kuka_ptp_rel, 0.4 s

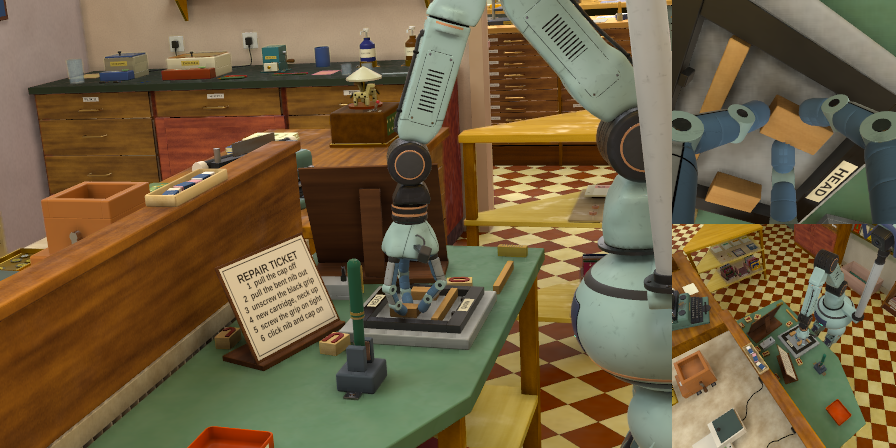R joints -16 24 131 -3 17 17, 349 107 46, 4 2 -100, 100 2 4, 25, tips 0 -20 145, 18 10 146, -18 10 146. Torso joints 299. Base. Camera -141 1678 650, 35 -90 -26, -94 -34 -8

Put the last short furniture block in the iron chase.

PTP_REL {A1 0.03, A2 0.68, A3 -0.14, A4 -0.09, A5 -0.53, A6 0.06}
GRIP(10.1)
SET_thumb({thumb_x 0.0, thumb_y -1.1, thumb_z -0.1})
SET_index({index_x 0.0, index_y 1.2, index_z 0.1})
SET_middle({middle_x 0.9, middle_y 1.2, middle_z 0.0})
